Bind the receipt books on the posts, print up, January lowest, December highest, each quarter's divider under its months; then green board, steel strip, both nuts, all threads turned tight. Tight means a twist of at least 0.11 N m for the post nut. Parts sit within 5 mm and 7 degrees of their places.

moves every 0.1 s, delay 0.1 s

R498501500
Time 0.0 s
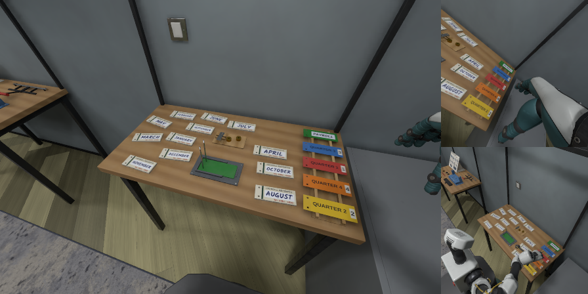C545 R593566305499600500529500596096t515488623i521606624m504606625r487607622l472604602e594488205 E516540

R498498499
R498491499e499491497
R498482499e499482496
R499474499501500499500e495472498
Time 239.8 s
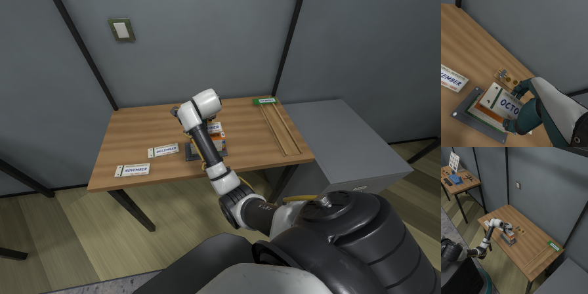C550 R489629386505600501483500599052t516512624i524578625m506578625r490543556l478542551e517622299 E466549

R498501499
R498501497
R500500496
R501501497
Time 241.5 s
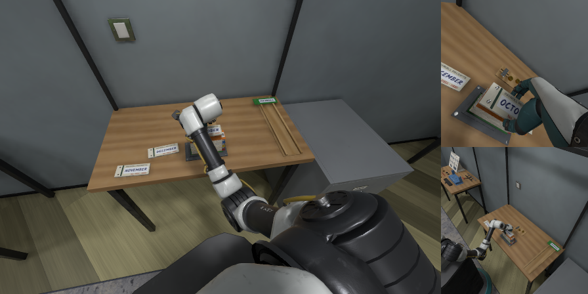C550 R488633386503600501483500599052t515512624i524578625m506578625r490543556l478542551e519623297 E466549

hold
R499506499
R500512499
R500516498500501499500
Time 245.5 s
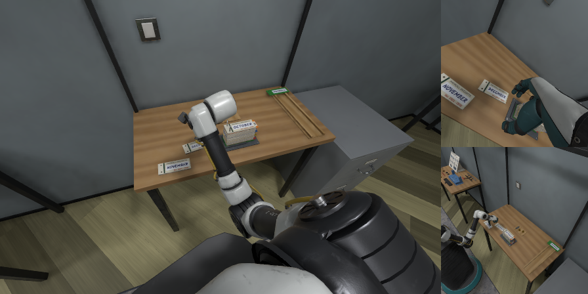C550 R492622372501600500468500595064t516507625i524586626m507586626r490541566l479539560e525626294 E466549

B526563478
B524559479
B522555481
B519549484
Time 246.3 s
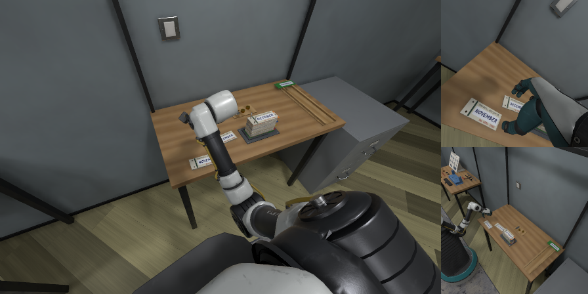C550 R493622372501600501468500595064t516507625i524586626m507586626r490541566l479539560e527626295 E466549

B504511496
hold
hold
hold
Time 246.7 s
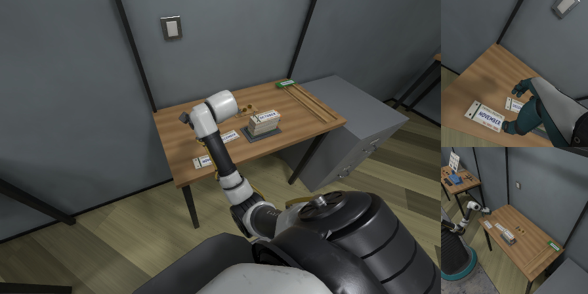C550 R493622372500600500468500595064t516507625i524586626m507586626r490541566l479539560e525626294 E466549

hold
hold
hold
hold
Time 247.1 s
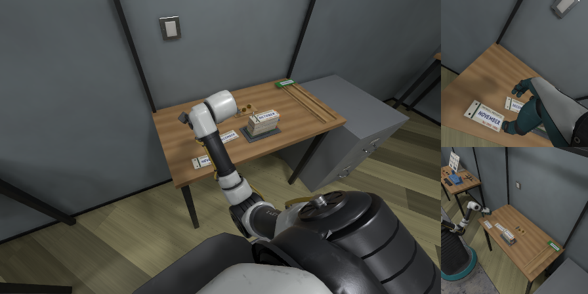C550 R492622372501600500468500595064t516507625i524586626m507586626r490541566l479539560e525626294 E466549

hold
hold
R500511497
R499523496500499500500
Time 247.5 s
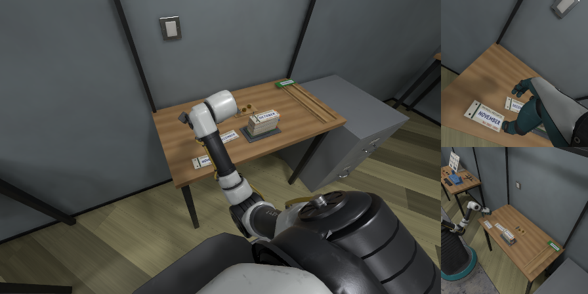C550 R492623372500600501468500595064t516507625i524586626m507586626r490541566l479539560e525627293 E466549

R499539494
R499547493500498500500
R500554492
R500552492501498501500
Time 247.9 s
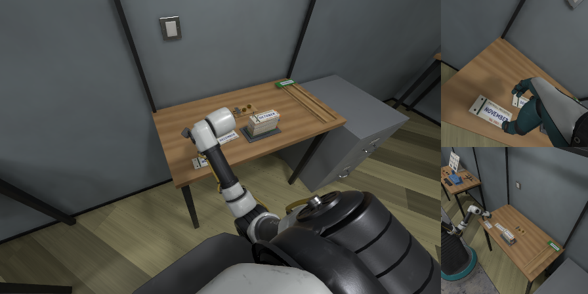C550 R492640370501600500466500594064t516507625i524586626m507586626r490541566l479539560e530631284 E466549

R499544494
R499533495
R499517498
R500507499
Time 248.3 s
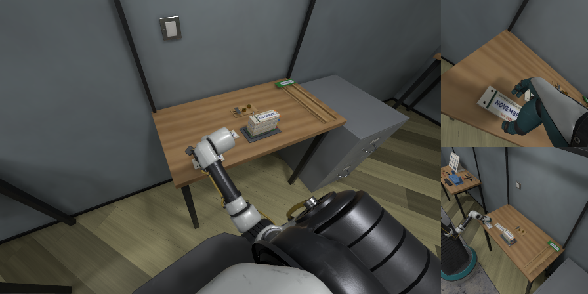C550 R492654368500600500465499594064t516507625i524586626m507586626r490541566l479539560e532633277 E466549

hold
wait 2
R498508501500499500500
R497515503
R497519502
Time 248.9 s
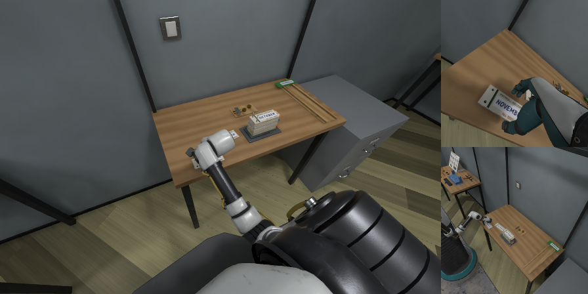C550 R492656369500600501464499593064t516507625i524586626m507586626r490541566l479539560e533633277 E466549

R498517501t499505500i500496500m500495500
R499511499t499509500
R500506499t500504500i500495500m500495500
Rt500504500i500495500m500495500
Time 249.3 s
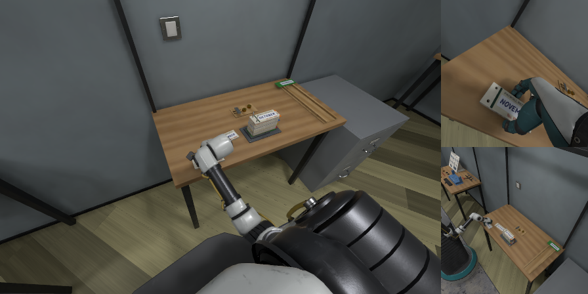C550 R491661369500600501464499593057t515511625i524583626m507583625r490541566l479539560e533633276 E466549

Rt500504500i500495500m500495500
Ri500499500
Rt500503500i500499500m500499500r500500499l500500499
Rt500508499i499497499m500498499r500500497l500500498
R500503499l501500497
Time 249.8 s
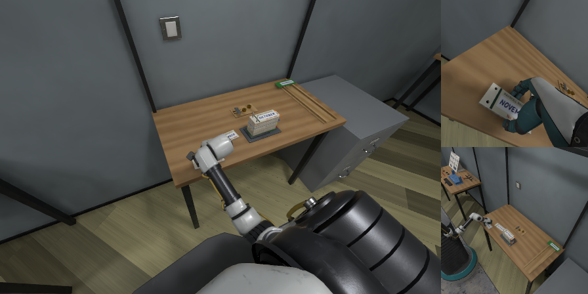C550 R491661370500600501464499593054t515511625i524580626m507580625r490541566l479539559e533633277 E466549

R500500499t500509499m500496499r500500497
R500495499i500496500r500500497l501500497
R499488499
R499483499t501509500r500500497l500500498
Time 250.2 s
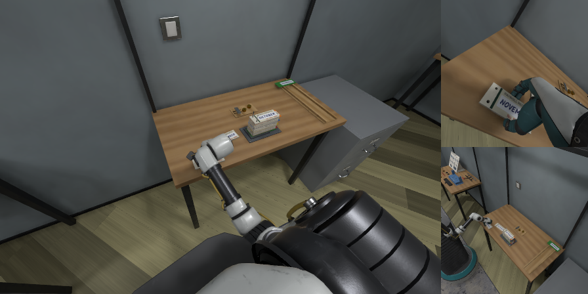C550 R492660369500600500464500593053t515512624i524580625m507580625r490540562l479539556e533633276 E466549

R499487499r500500497l500500498
hold
hold
Rr499501498l500501499
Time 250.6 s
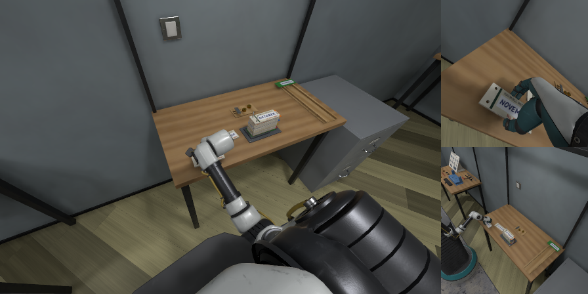C550 R491656369500600501464499593052t515513625i524580625m507580625r490540558l479539553e532633277 E466549

hold
R502495501
R507486505t500508499r500501499l500501499
R516477513500499500500
R527472521
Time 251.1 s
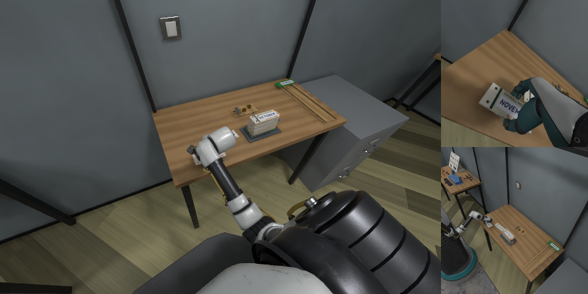C550 R495651372500600500464499593052t515512624i524580625m507580625r490542557l478541552e536632282 E466549

R535470527500499500500
R537470529500499500500
R537471529
R536470529500499500500
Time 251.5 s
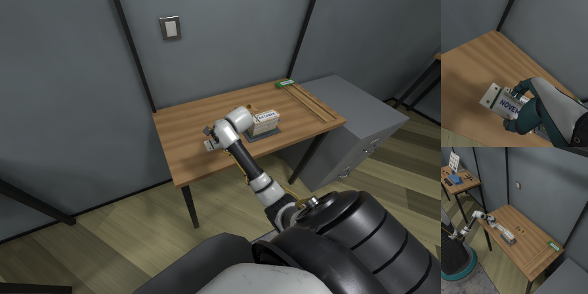C550 R509639383500600500462500593052t515512624i524580625m507580625r490542557l478541552e555624296 E466549

R537470529
R538472529500499500500
R540476531
R541482532501499500500
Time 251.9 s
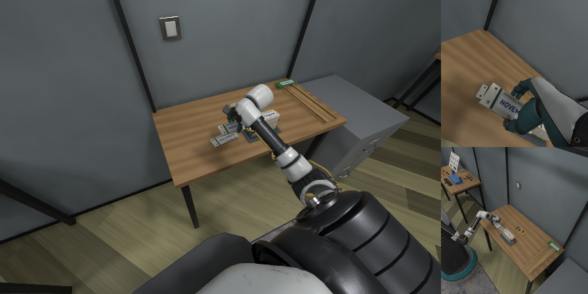C550 R525628395500600500461500592052t515512624i524580625m507580625r490542557l478541552e572608307 E466549

R542489533501499500500
R543495534500499500500
R538500530500499500500
R528504522
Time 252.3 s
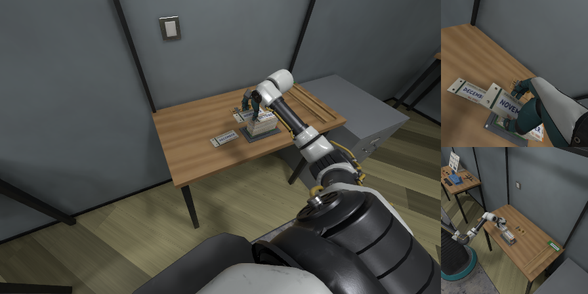C550 R542625408499600500460500591052t515512624i524580625m507580625r490542557l478541552e579597313 E466549

R516507512
R507508504
R501509500
R499509498
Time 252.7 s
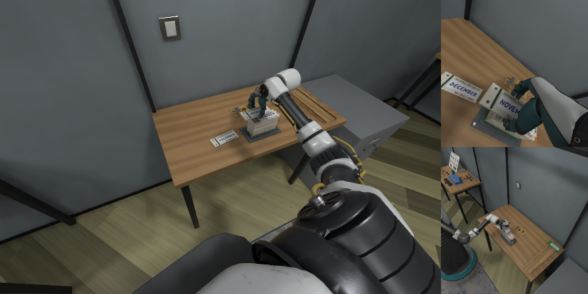C550 R546628412499600500459500591052t515512624i524580625m507580625r490542557l478541552e578597314 E466549

R499508498
hold
hold
hold
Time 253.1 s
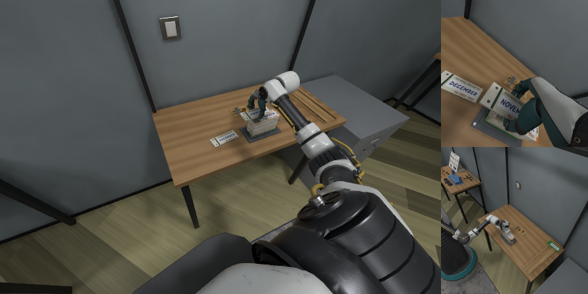C550 R546629412500600501459499591052t515512624i524579625m507580625r490542557l478541552e578598314 E466549

R500497499t501510500i500495500m499495500r500501499l500501499
R502491499t501512499i500494500
R510489504m499494499
R521492509i499494499
R532496515
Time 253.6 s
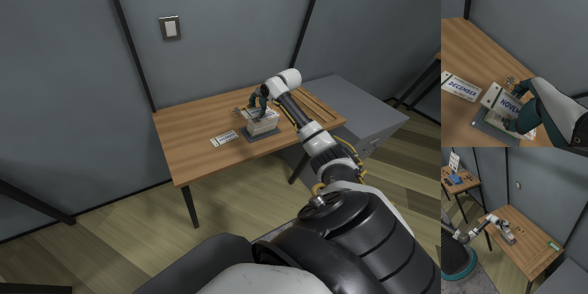C550 R549626413500600500459500591052t515513624i524579626m506579625r490543556l478542551e579595315 E466549

R536499517
R531500514
R522501509
R511500504
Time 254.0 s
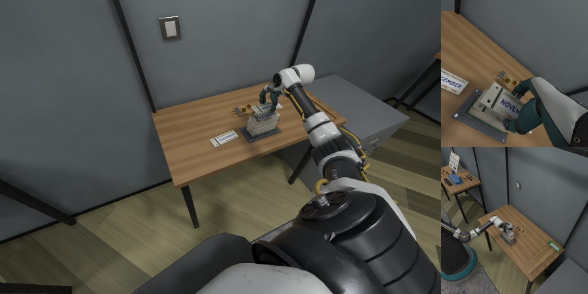C550 R562626419499600500459500591052t515513624i523579625m506579625r490543556l478542551e578590319 E466549

hold
hold
hold
R495501496
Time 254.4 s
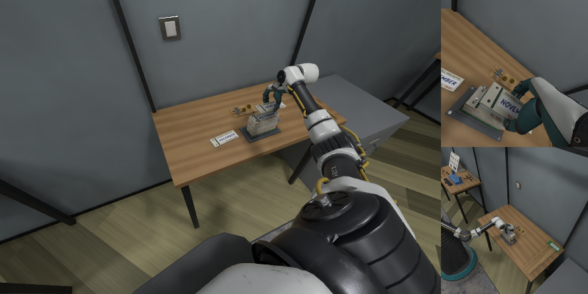C550 R564626420500600500459500591052t515513624i523579625m506579625r490543556l478542551e578590319 E466549

R490502493501499499500
R486502492501499498500
R487502492
R491504495500500499500
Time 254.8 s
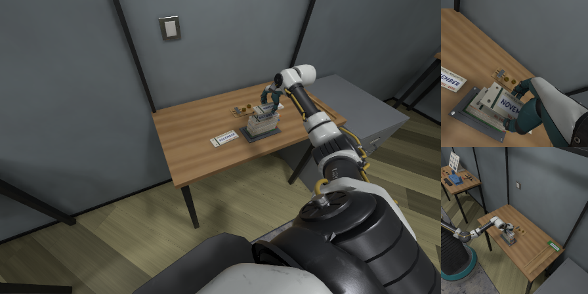C550 R560626418501600501459500591052t515513624i523579625m506579625r490543556l478542551e579592317 E466549

R497506497
R499506499
R500506499
hold
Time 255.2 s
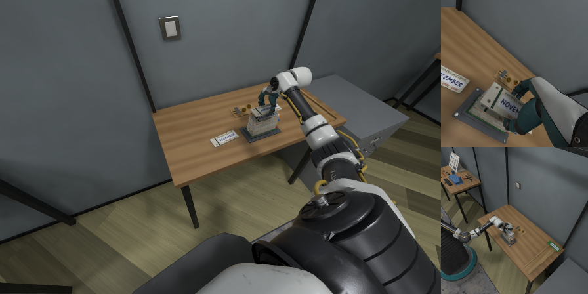C550 R558629418502600501459500591052t515513624i523579625m506579625r490543556l478542551e578593317 E466549

R500502498
hold
hold
hold
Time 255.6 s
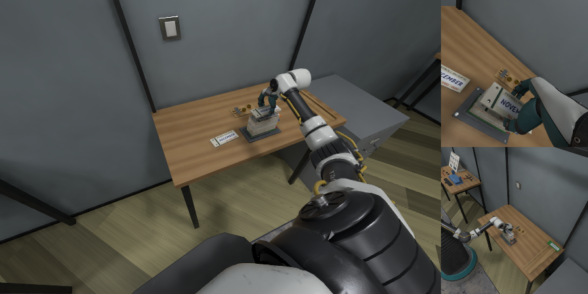C550 R559630418502600501459500591052t515513624i523579625m506579625r490543556l478542551e578594317 E466549

R500505499
R500510499
R499509499
hold
hold
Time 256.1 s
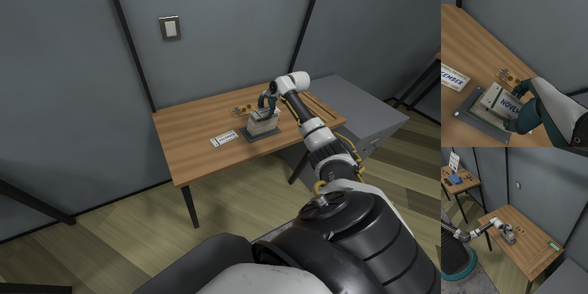C550 R558632418502600501459500591052t515513624i523579625m506579625r490543556l478542551e577595317 E466549

hold
R500500498
hold
R500504498
R500508498t500512498m501495499
R500511498
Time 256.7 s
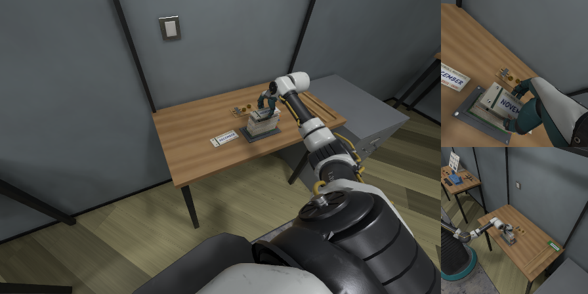C550 R559633418502600501459500591052t515513624i523579625m506579625r490543556l478542551e577595316 E466549

R500510498t500509499i500496499m500496499
R499507498t500503500i500499500m499499500
Rt500499500i500501500m499501500
R499501499501500500500t500497500i500503500m500503500
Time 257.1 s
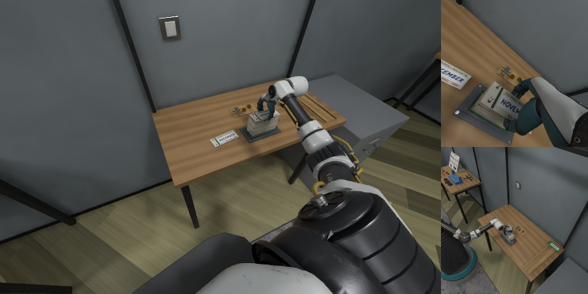C550 R559637418502600501459500591053t514512624i524580625m506580625r490543556l478542551e576596316 E466549

Rt500495500i500505500m500505500
Rt501495500i500506500m500506500r500499502l501498502
Rt501497500i500504500m500504500r500498506l500499503
Rr500500505l501498506
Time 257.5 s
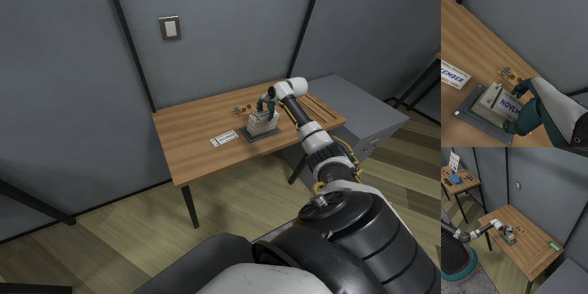C550 R559637418502600502459499591064t515507624i524586625m506585625r490542557l478541552e576596316 E466549

R498493498r500499503l500499504
R496481497t500501500r500500502
R486472493500499500500r500500502l500500502
R471469487500498500500r500500502
